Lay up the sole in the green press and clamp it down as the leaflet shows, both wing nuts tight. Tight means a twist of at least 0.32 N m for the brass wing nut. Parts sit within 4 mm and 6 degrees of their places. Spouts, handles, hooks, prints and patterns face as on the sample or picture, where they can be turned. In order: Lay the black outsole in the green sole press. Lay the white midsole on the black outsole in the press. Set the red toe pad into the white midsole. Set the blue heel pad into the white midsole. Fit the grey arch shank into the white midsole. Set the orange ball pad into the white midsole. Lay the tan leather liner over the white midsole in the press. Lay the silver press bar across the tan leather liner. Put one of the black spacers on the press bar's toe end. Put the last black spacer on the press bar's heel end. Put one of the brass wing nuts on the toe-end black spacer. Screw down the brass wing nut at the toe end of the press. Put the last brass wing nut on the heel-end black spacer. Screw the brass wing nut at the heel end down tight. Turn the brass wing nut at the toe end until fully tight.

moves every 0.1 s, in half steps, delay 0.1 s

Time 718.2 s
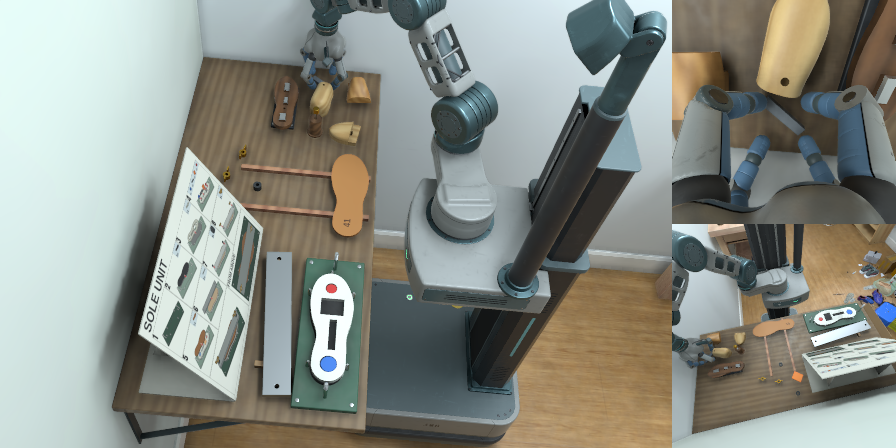C555 R512835610500600499426500568059t500461658i539500658m500539658r461500658e557737565

hold
hold
R500500500
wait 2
Rt500512500i488500500m500488500r512500500
Rt500503499i495500499m500495499r505500499
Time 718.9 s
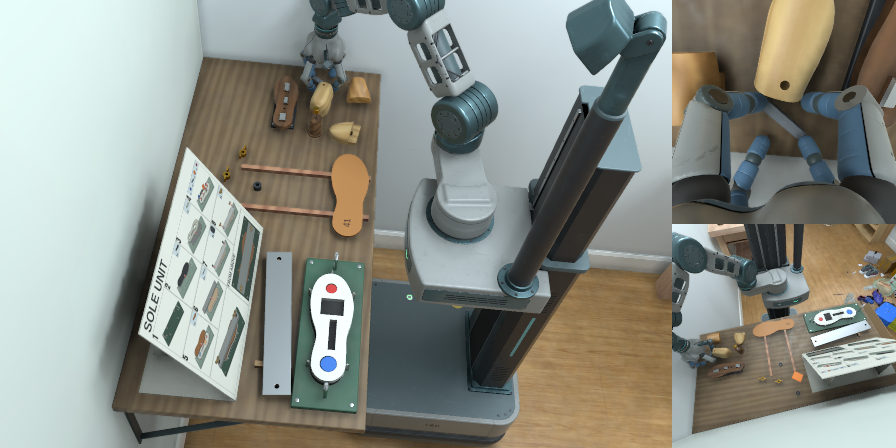C555 R512837610500600500426500568059t500461658i539500658m500539658r462500658e557737565

Rt500504498i492500497m500492497r508500497
Rt500508497i491500497m500487496r509500497
Rt500509498i490500497r509500497
Ri492500498m500489498r508500498
Rt500508498i494500498m500488496r506500498
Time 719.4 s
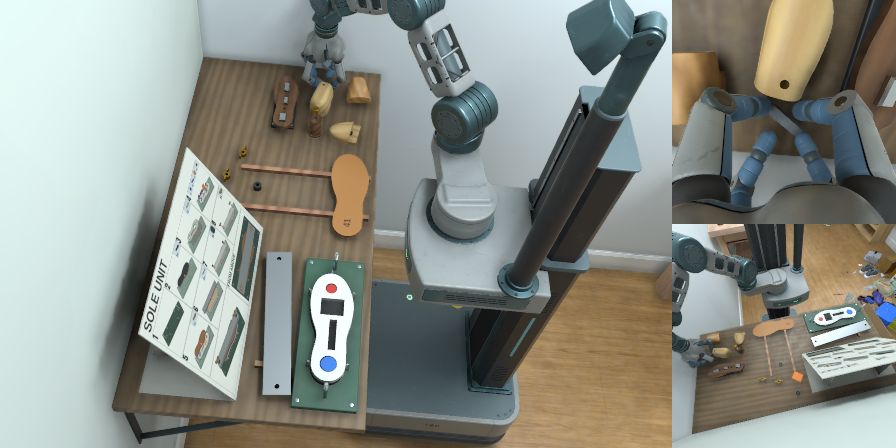C555 R512837610500600500426500568047t500467657i525500655m500533657r475500655e557737565

Rt500509498m500487496
hold
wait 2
R500492500
R500476500e509494494
R500452497e517488487
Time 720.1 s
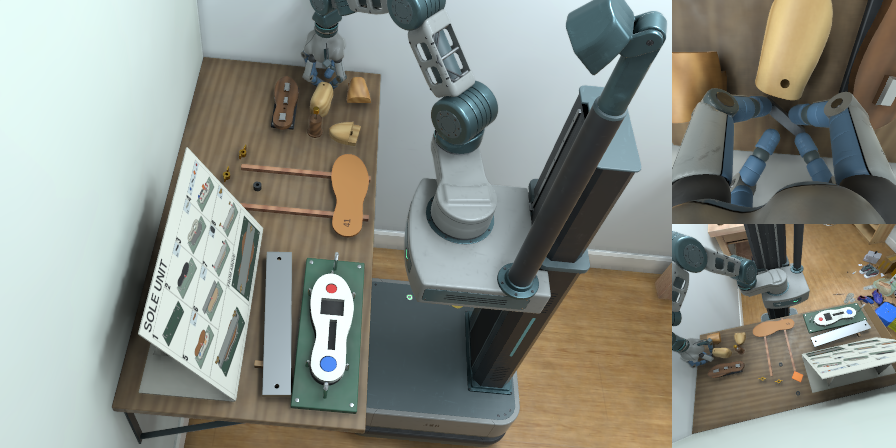C555 R512834610500600500426500568031t500474656i521500653m500524655r480500653e558737565

R502432494t500504499i497500500m500493498r503500500
R500416483500502500500t500498502i506500504m500506503r493500504
R500442483t500497502i504500503m500504503r495500503
R500478490i507500504m500507504r493500504
R500500500i504500502
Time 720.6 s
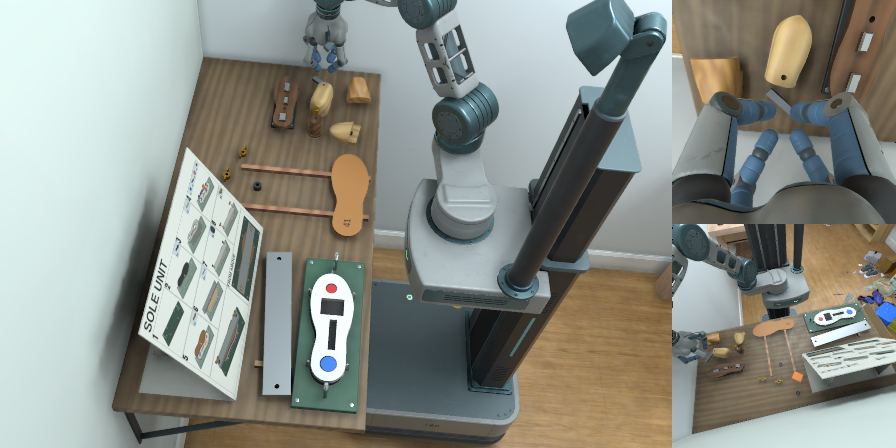C555 R512820607500600500427500568031t500474657i524500656m500524656r476500656e561732560

Rt500499501
hold
Rt500497500i503500500m500503500r497500500
R499506502t500488500i513500500m500513500r488500500
R500514503i512500500r488500500
